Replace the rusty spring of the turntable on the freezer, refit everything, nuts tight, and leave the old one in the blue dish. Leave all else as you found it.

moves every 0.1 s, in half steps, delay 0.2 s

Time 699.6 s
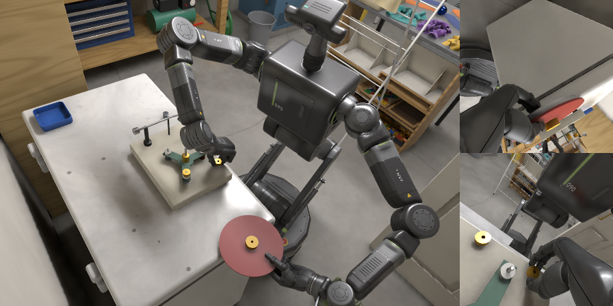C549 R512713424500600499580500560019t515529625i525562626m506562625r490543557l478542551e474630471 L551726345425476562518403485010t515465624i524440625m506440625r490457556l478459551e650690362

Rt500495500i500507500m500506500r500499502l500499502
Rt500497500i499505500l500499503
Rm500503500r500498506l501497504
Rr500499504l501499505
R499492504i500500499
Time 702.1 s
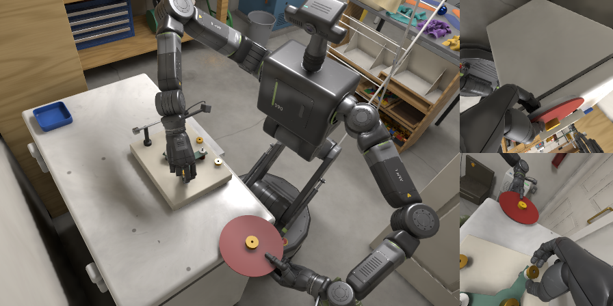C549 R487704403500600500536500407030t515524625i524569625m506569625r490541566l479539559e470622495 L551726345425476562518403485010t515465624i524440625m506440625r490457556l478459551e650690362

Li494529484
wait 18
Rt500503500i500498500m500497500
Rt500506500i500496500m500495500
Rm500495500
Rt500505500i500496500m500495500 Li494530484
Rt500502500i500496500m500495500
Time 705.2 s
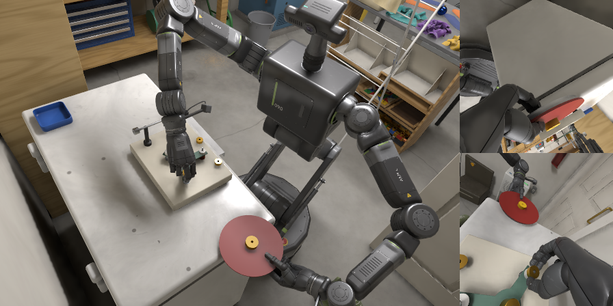C549 R487704403500600500536500407018t515530624i523563625m506563625r490541566l478539559e470622495 L551726345425476562518403485010t515465624i524440625m506440625r490457556l478459551e650690362

R502496502500482500500r500500497l500500498
R502496502500458500500t500512497l500500498
R500498502500434500500i500495498r499500497l500500498
R499498504500412500500t499513496r499500497l500501498
R499496504498398500500t499514496i500495498m500493497l500501498
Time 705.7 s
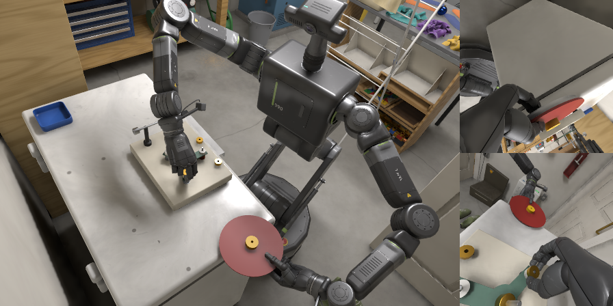C549 R487704403500600500555501417017t516530624i523562625m506562626r491541561l479540555e467627495 L551726345425476562518403485010t515465624i524440625m506440625r490457556l478459551e650690362

R502498502500390500500i499494499r500501497l500501498
R502498502500390500500t498514495i499493498m500492496l500501498
R502498502500390500500t498515495m500491496
R501498504500388500500r500501499l500501499
R501496504500388500500e553512403
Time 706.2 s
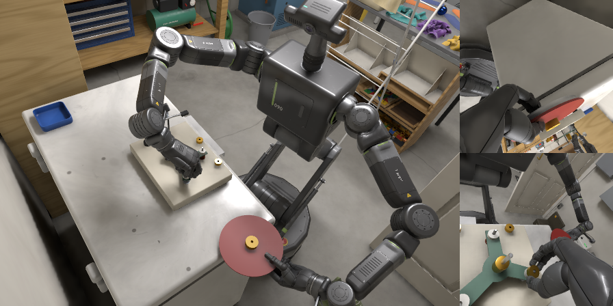C549 R487704403500600500600500493016t516531624i524562625m506562625r490541557l478541552e464644479 L551726345425476562518403485010t515465624i524440625m506440625r490457556l478459551e650690362

R501496504502390502500
R502498502502388502500r500501499
R501498504500388502500
R501496504500388502500e546474459
R501496504499388504500e541458472
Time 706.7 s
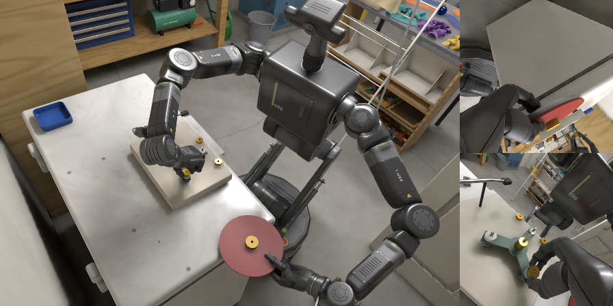C549 R487704403501600500561500580016t515531624i524561625m506562625r490542556l478542551e476648458 L551726345425476562518403485010t515465624i524440625m506440625r490457556l478459551e650690362

R501496504501388504500
R499496504500388502500e521456499
R499498504500386502500e516446510
R499498504500388502500
R499498504500388502500
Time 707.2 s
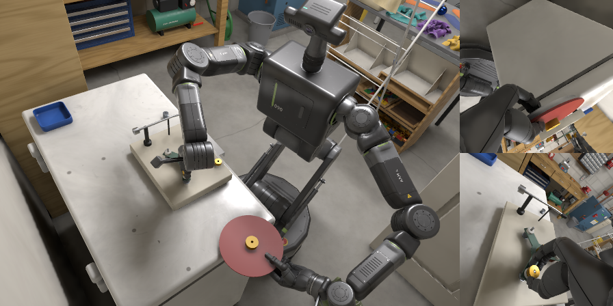C549 R487704403501600500467501594016t515531624i524561625m506562625r490543556l478542551e484640453 L551726345425476562518403485010t515465624i524440625m506440625r490457556l478459551e650691362

R499498504500390502500
R499498504498390500500
R499498504500390500500
R499498504500388500500
R499498504500390500500
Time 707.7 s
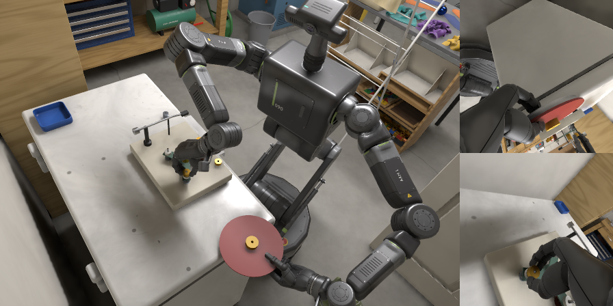C549 R487704403500600500403500524016t515531624i524561625m506562625r490543556l478542551e480630463 L551726345425476562518403485010t515465624i524440625m506440625r490457556l478459551e650690362

R499498504498390500500
R499498504498390500500
R499498504498388500500e456524595
R499498504500392500500
R499498504498402500500
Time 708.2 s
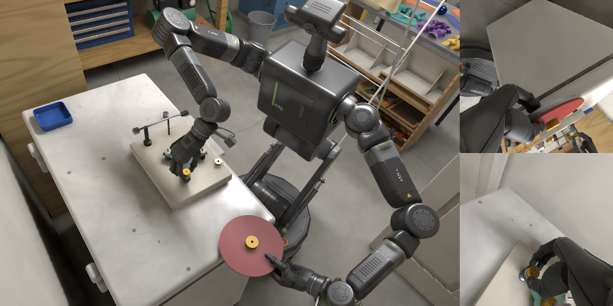C549 R487704403500600500434500425016t515531624i524561625m506562625r490543556l478542551e466632488 L551726345425476562518403485010t515465624i524440625m506440625r490457556l478459551e650690362

R499498504498414498500
R497498503498430498500
R498498502498460498500
hold
hold
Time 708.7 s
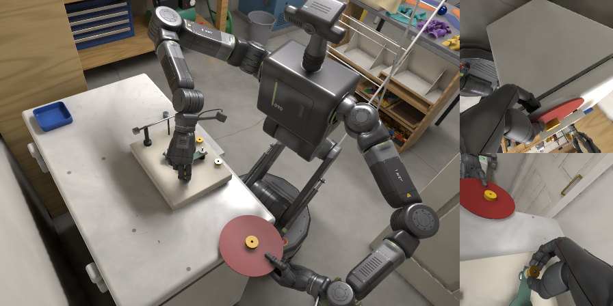C549 R487704403500600500495500400016t515531624i524561625m506562625r490543556l478542551e461638500 L551726345425476562518403485010t515465624i524440625m506440625r490457556l478459551e650690362

hold
R500498502500500500500
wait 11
R500496502500508500500t499508498i499497499m500496498
R499496504500520500500t500501500i500500501m500499500
R499496504500542500500t500499500i500501500m500501500e512474484
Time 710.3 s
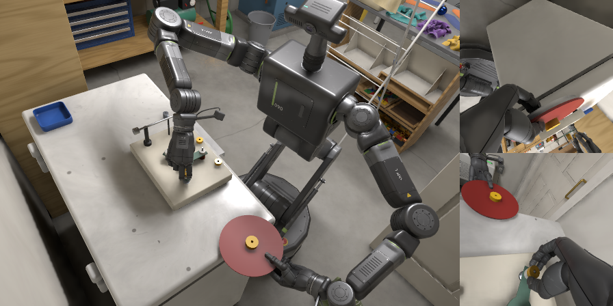C549 R487704403500600500497500400016t515531624i524561625m506562625r490543556l478542551e461639500 L551726345425476562518403485010t515465624i524440625m506440625r490457556l478459551e650690362

R499496504500566500500t500499500i500502500m500502500
R502498502500586500500t500498500i500502500m500502500
R502498502500600500500t501497500i500502500m500503500
R500498502500606500500
R500498502500610502500e546472406
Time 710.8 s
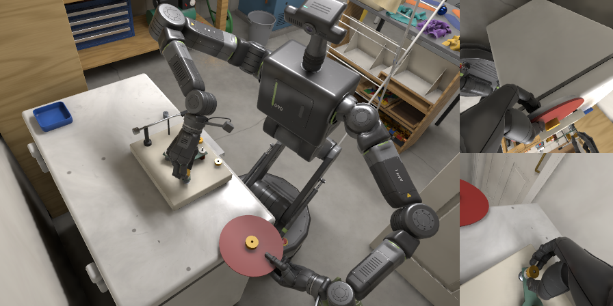C549 R487704403501600500439500420022t514527625i524564625m506565625r490543556l478542551e465632490 L551726345425476562518403485010t515465624i524440625m506440625r490457556l478459551e650690362

R501498504500610500500m500501500r500498503l500500502
R501498504502612500500i499501500m500501500r500498506l501498505
R501500504502612500500i499502500l500499503e551504413
R503500503502612500500r500500504
R503498503500612500500r500500502l500500502
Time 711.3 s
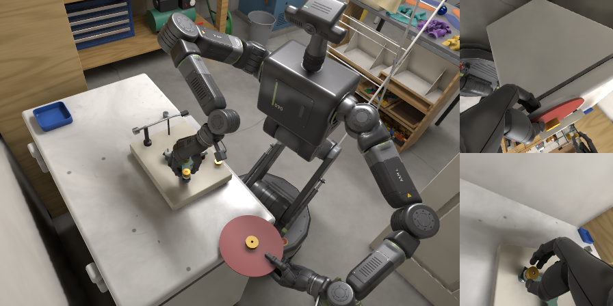C549 R487704403500600500400500506026t515526624i524566625m506567625r490541561l478540555e477629468 L551726345425476562518403485010t515465624i524440625m506440625r490457556l478459551e650690362

R501498504500610498500m501500500r500500502
R499498504500610500500r500500502
R501498504500610500500r500500502l500500502
R502498502500608500500r500500502e513534470
R500498502500608500500
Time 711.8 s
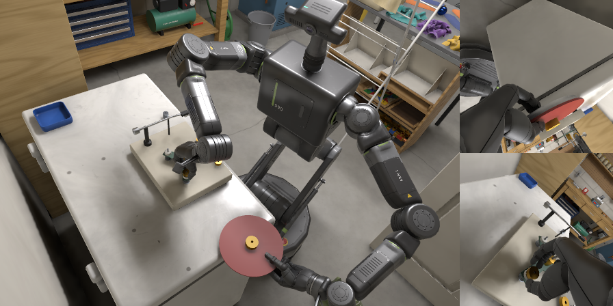C549 R487703403500600500452500588027t515526624i524567625m507567625r490541564l478540557e484636454 L551726345425476562518403485010t515465624i524440625m506440625r490457556l478459551e650690362

R499498504500610500500l501499501
R499500506498610500500l501499501
R499498504498610500500
R499498504500608500500e468508534
R499498504500610500500
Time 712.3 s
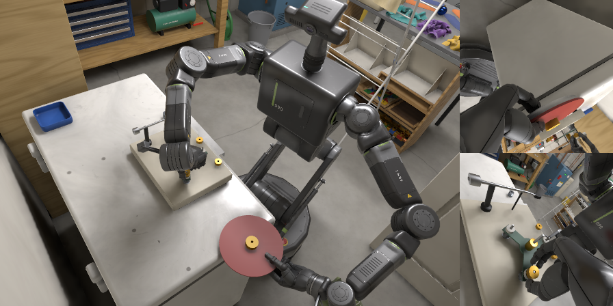C549 R487704403500600500546500589027t515526624i524567625m507567625r490541566l479539559e481644454 L551726345425476562518403485010t515465624i524440625m506440625r490457556l478459551e650690362

R499496504500610500500
R501498504500612500500
R501498504498608500500e456474586 Le500504500
R501498504498610500500
R499496504500610502500
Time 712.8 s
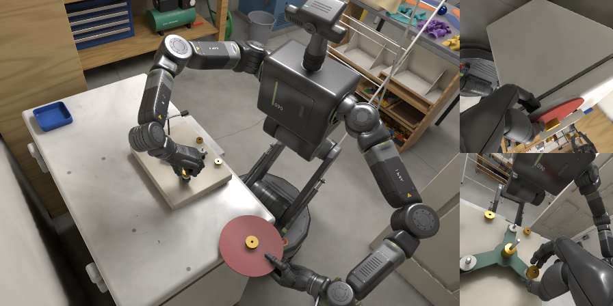C549 R487704403500600501598500520027t515526624i524567625m507567625r490541566l479539559e471642467 L551726345425476562518403485010t515465624i524440625m506440625r490457556l478459551e650690362

R499496504500610502500
R501498504498610502500e493454583
R503498505498610502500
R503498505498606502500
R501496504498572500500
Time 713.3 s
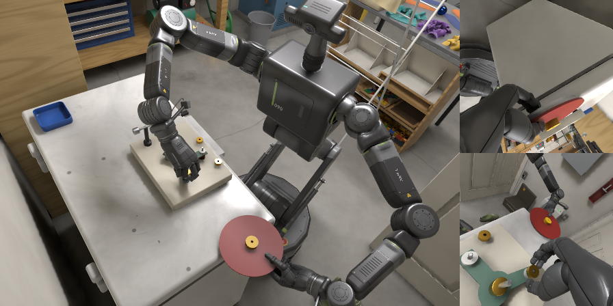C549 R487704403500600501570501429027t515526624i524567625m507567625r490541566l479539559e466632489 L551726345425476562518403485010t515465624i524440625m506440625r490457556l478459551e650690362

R501496504498528500500
hold
hold
hold
hold
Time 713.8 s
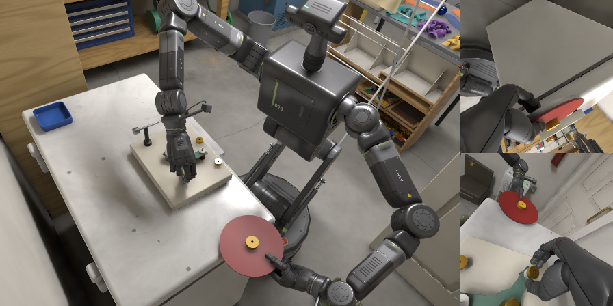C549 R487704403500600500536500407027t515526624i524567625m507567625r490541566l479539559e472618493 L551726345425476562518403485010t515465624i524440625m506440625r490457556l478459551e650690362

R502496502500492500500t500503500i500498500m500497500
R502498502500480500500t500505500i500496500m500495500
R500498502500458500500t500505500i500496500m500495500
R500498502500434500500t500505500i500496500m500495500e452588493
R499498504500412500500t499500500i500496500m500500499
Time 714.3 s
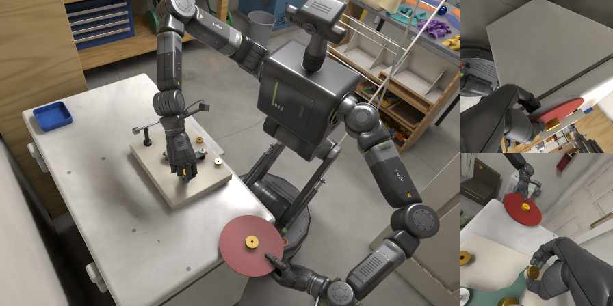C549 R487704403500600500545500411021t515528625i524565625m507564626r490541566l479539559e471621494 L551726345425476562518403485010t515465624i524440625m506440625r490457556l478459551e650690362

R497498503498398500500i500496500m500500499
R501500504500392500500t499504499i500499500m500496499
R501498504500390500500t500510498i499497499m500494499r500500499l500500499 Li494530483
R501498504500388500500t501513497i499494498m499493498r500500497l500500497
R501498506500388500500t501513497e544522399
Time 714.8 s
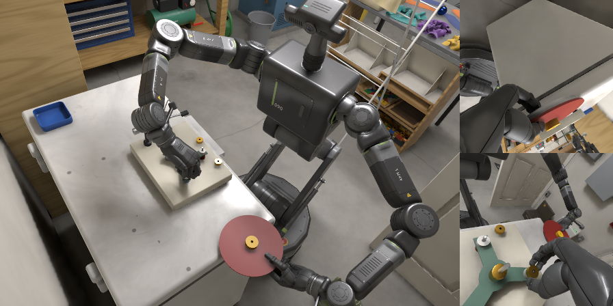C549 R487704403499600500596501474018t515529625i524563626m507562625r490541566l479539559e464640484 L551726345425476562518403485010t515465624i524440625m506440625r490457556l478459551e650690362

R501498506502388500500t500511497r500500497l501501498e555510402
R499498506502388500500t501512497i499493498r500500497l501501498
R499498504502390500500t501511497i499494498l501501498
R499498506500390500500t500508497i499495498m501496498r500500497l500500498e550494444
R499498506500388502500l500500498
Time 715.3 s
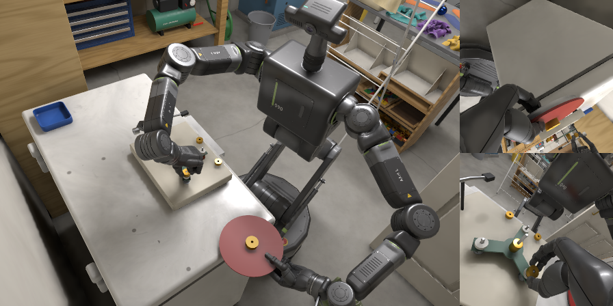C549 R487704403500600500568500573016t515531625i524563626m506561625r490541561l479541555e477646457 L551726345425476562518403485010t515465624i524440625m506440625r490457556l478459551e650690362

R499498504500390502500r500501497l500500498
R499498504500390500500t501509498m500496499l500501498e521476488
R499498504500392500500
R499498504500392500500r499501499l500501499
R497498503500390500500t501511497m500496498r499501499e497462522
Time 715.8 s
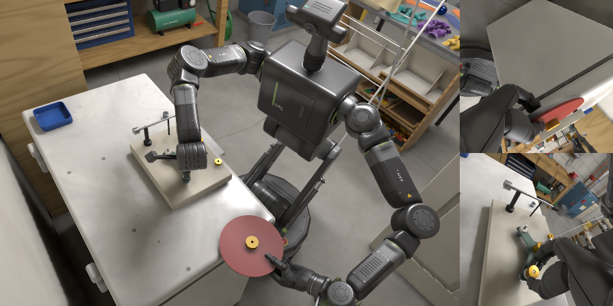C549 R487704403500600500485500599017t514530624i524563625m507561625r490541558l479541552e483642453 L551726345425476562518403485010t515465624i524440625m506440625r490457556l478459551e650690362

R497498503500390500500t501512497i499495499m500495498
R500498502500390500500t501513497r500501499
R500498502500390500500
R498498502498390500500
R500498502498390500500
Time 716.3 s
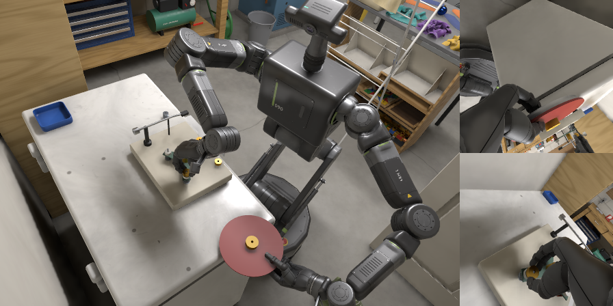C549 R487704403500600500409500542017t515530624i523563625m507561625r490542557l478542551e481633460 L551726345425476562518403485010t515465624i524440625m506440625r490457556l478459551e650690362

R500498502500392500500
R500498502500390500500
R500500502498390500500t501511497
R502500502498390500500t501510497 Lm498526485
R502498502500390500500i500496499m500496499
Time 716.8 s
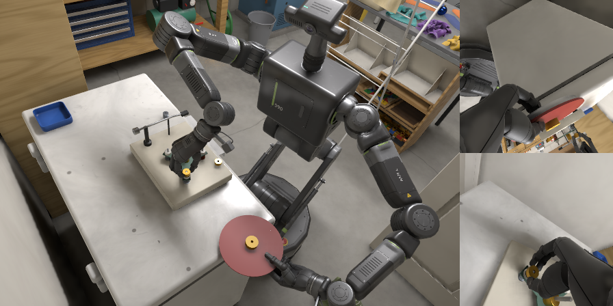C549 R487703403500600500415500447017t515530625i523563625m507561625r490543556l478542551e469631479 L551726345425476562518403485010t515465624i524440625m506440625r490457556l478459551e650690362

R502498502500400500500t501511497m499495498
R502498502498412500500t501512497i499494498
R502498502498428500500t500509498i499496499m500496498e489520530
R500498502498460500500
hold
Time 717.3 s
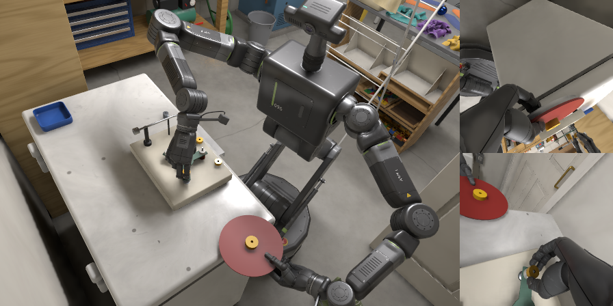C549 R487703403500600500487500401016t515530624i524563625m506561625r490543556l478542551e461640499 L551726346425476562518403485010t515465624i524440625m507440625r490457556l478459551e650690362

hold
hold
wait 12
R501498504500508500500t500505499i500498499m500498499
R501498504500520500500t500501500i500499500m500499500
R502498502500542500500t500499500i500501500m500501500
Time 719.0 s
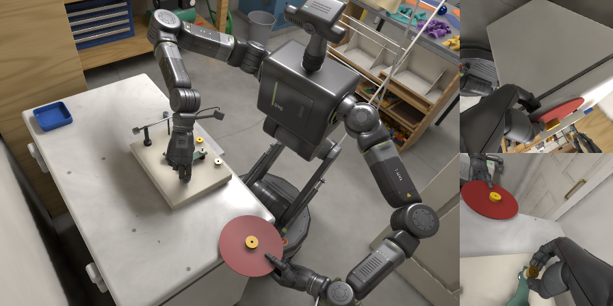C549 R487703403500600500498500400017t515530625i524563626m506561625r490543556l478542551e460641501 L551726345425476562518403485010t515465624i524440625m507440625r490457556l478459551e650690362

R502498502500566500500t500498500i500502500m500501500
R501498504500588500500t501498500i500503500m500502500
R499498504500602502500t501498500i500503500m500502500e532464423
R500498502500610502500t501497500i500503500m500503499
R500496502500612502500m500502499
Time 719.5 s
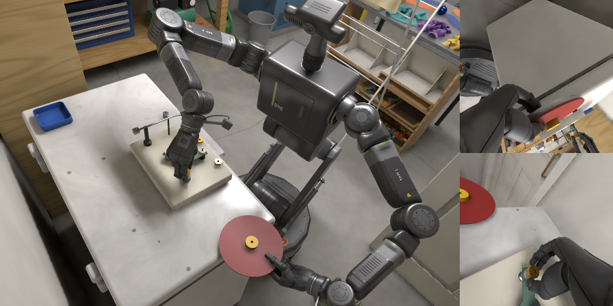C549 R487703403501600500446501416023t514527625i524566626m507564626r490543556l478542551e464635490 L551726345425476562518403485010t515465624i524440625m507440625r490457556l478459551e650690362

R500496502500612500500t500499500m500502500r500499504l500500502
R499498504502610500500l500498505e552492407 Lm498526484
R501498504502612500500t500501500r500497504l500499503
R502498502502612500500r500499505l501498505
R502498502500612500500i500499500r500499505
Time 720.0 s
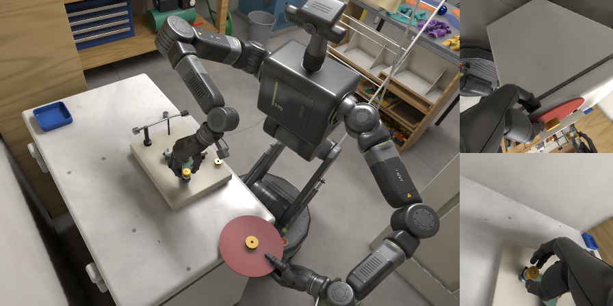C549 R487703403500600499401500489028t515525625i524568626m507567625r490542559l478541553e473631472 L551726345425476562518403485010t515465624i524440625m506440625r490457556l478459551e650690362

R499498504500610500500m500501500r500500504e539514445
R499498504500610500500l500500502e540510450
R500496502500610500500r500500501 Lm499525485
R502496502500610500500
R499498504500610500500
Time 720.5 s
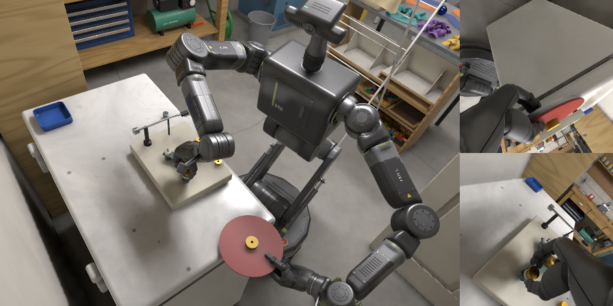C549 R487703403500600500444500583027t515526625i524567626m507568625r490540565l479539559e485636454 L551726345425476562518403485010t515465624i524440625m506440625r490457556l478459551e650690362

R499498504500608500500
R499498506500610500500e484522507
R499498506500610500500
R499498504498610502500
R501500504498610500500
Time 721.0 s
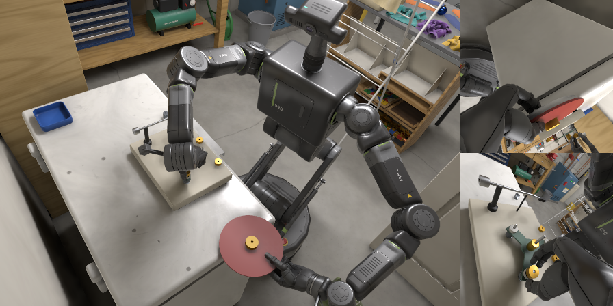C549 R487703403500600500539500592027t515526625i524567626m507568625r490540566l478539560e481643454 L551726345425476562519403485010t515465624i524440625m505440625r490457556l478459551e650690362

R501498504500610500500
R501496504500610500500
R501496504498610500500
R501496504498610500500
R501498504498610500500
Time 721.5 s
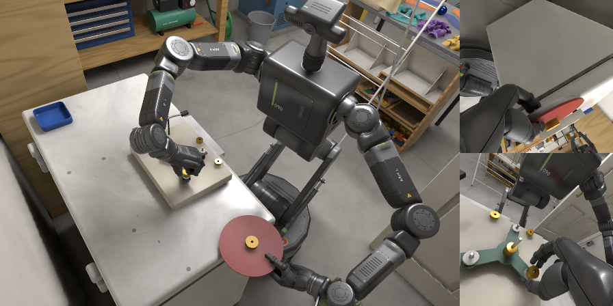C549 R487703403499600501596500528027t515526625i524567626m507568625r490540566l478539560e471642467 L551726345425476562518403485010t515465624i524440625m505440625r490457556l478459551e650690362

R501498504498610500500
R501498504498610502500
R502498502498610502500e529412554
R503498503498604502500
R501496504498568500500
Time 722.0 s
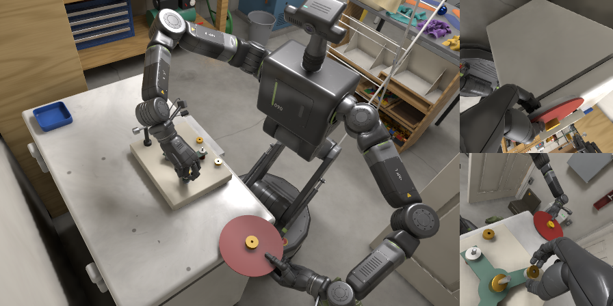C549 R487704403500600501576501435027t515526625i524567626m507568625r490540566l478539560e465632490 L551726345425476562519403485010t515465624i524440625m505440625r490457556l478459551e650690362

Li494531483
R497498503500504500500
hold
hold
hold
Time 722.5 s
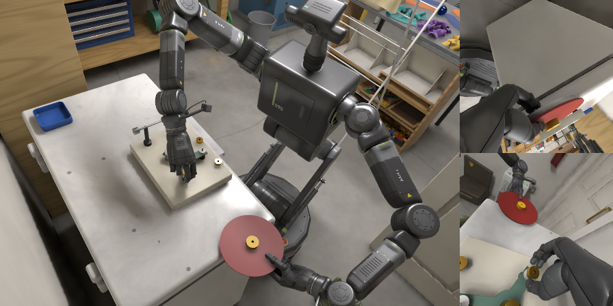C549 R487703403500600500535500406027t515526625i524567626m507568625r490540566l478539560e473617493 L551726345425476562519403485010t515465624i524440625m505440625r490457556l478459551e650690362

R503498503500492500500t500505500i500496500m500497500 Lt506455472
R502498502500480500500t500506500i500494500m500495500
R502498502500456500500t500506500i500494500e458564505
R499498504500434500500t500501499i500494500m500495500
R495498503500412500500i500494500m500495500
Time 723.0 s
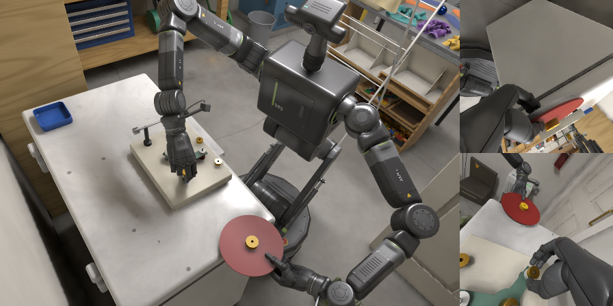C549 R487703403500600500541500409021t515528625i524564626m507565625r490540566l478539560e472619493 L551726345425476562519403485010t515465624i523440625m505440625r490457556l478459551e650690362

R498498502498398500500t499506499i499497499m500499500
R499500504498390500500t500511498i498494498m500498499r500500499l501500499
R499500504500390500500t500514497i498492497m500497498r500500497l501500497
R501500504500388500500i498491497
R501500504502390500500m499495498r500500497l501500497
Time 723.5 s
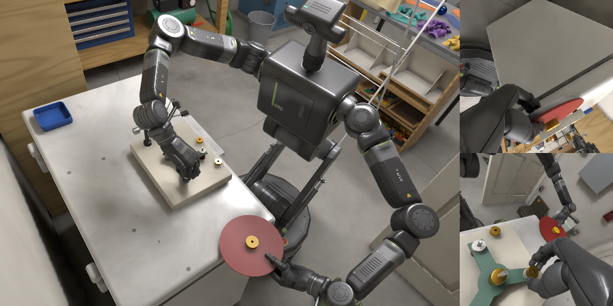C549 R487703403499600499597500474017t516531625i524563626m507563626r490540565l479539559e465641479 L551726345425476562518403485010t515465624i523440625m505440625r490457556l478459551e650690362

R501500504502388500500r500500497l501500498e556512400
R501498504502390500500t501512497l500500498
R501498504500388500500r500500497l500500498
R501500504500388500500
R501498504500390502500i499491497m501496498r500501497l500501498
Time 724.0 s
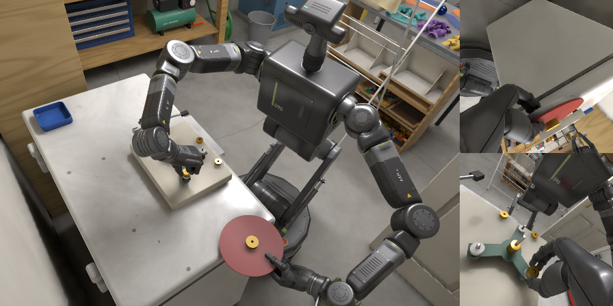C549 R487703403500600500581500559016t515531625i524562626m505562625r490540561l479539555e475644461 L551726345425476562519403485010t515465624i523440625m505440625r490457556l478459551e650690362

R501498504502390502500e535480471
R499500504502390502500
R499498504500390500500t501509498i498494498m500498499r500501498l500501498
R499498504500390500500t501510497e503466513 Li494531482
R499500504500390500500t501511497i498493498m500497499r499501499
